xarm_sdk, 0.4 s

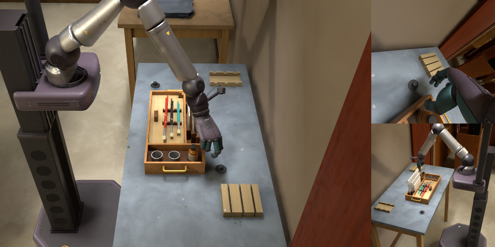R 572 -198 115, -3 4 -100, 51 -86 -5, 41, tips 16 19 124, 24 75 126, 6 75 125, -10 40 66, -22 39 60. Base. Camera 446 -1165 1108, 3 74 -67, 100 -2 2
arm.set_servo_cartesian([571.5, -197.7, 115.4, -177.0, 0.5, 30.6])
arm.set_gripper_position(365)
arm.move_thumb(15.5, 18.8, 124.3)
arm.move_index(24.1, 74.7, 125.5)
arm.move_middle(6.1, 75.3, 124.9)
arm.move_ring(-10.1, 40.5, 66.1)
arm.move_little(-21.7, 39.1, 59.7)
base.move(0.0, 0.0, 0.0)

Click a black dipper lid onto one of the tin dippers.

arm.set_servo_cartesian([617.6, -202.7, 44.2, -180.1, 0.1, 29.6])
arm.set_gripper_position(364)
arm.move_thumb(15.4, 19.0, 124.3)
arm.move_ring(-10.2, 40.7, 65.4)
arm.move_little(-21.0, 39.1, 59.1)
base.move(-0.1, 0.1, 0.0)
